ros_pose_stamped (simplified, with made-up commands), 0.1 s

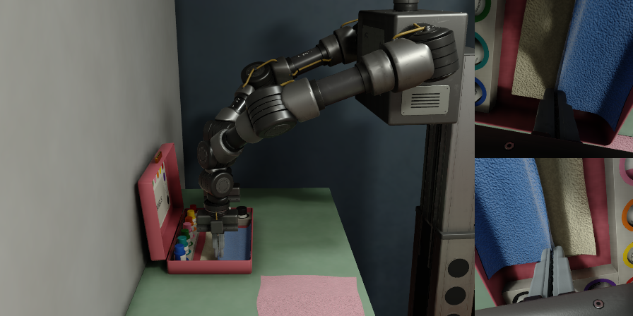R 553 -90 39, -1 1 -100, 100 -5 -1, 2. L 565 121 41, 0 0 -100, -100 5 0, 2. Camera 530 1444 723, -2 -96 -30, -100 2 -2
right_pose: {position: {x: 0.5528, y: -0.0897, z: 0.0395}, orientation: {x: -0.726, y: -0.688, z: 0.000, w: 0.006}}
right_gripper: {position: 0.0024}
left_pose: {position: {x: 0.5654, y: 0.1215, z: 0.0408}, orientation: {x: 0.690, y: -0.723, z: 0.000, w: 0.002}}
left_gripper: {position: 0.0023}

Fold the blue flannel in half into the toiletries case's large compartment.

right_pose: {position: {x: 0.5638, y: -0.0900, z: 0.0353}, orientation: {x: -0.727, y: -0.687, z: -0.001, w: 0.005}}
right_gripper: {position: 0.0002}
left_pose: {position: {x: 0.5764, y: 0.1212, z: 0.0356}, orientation: {x: 0.690, y: -0.724, z: 0.001, w: 0.000}}
left_gripper: {position: 0.0015}
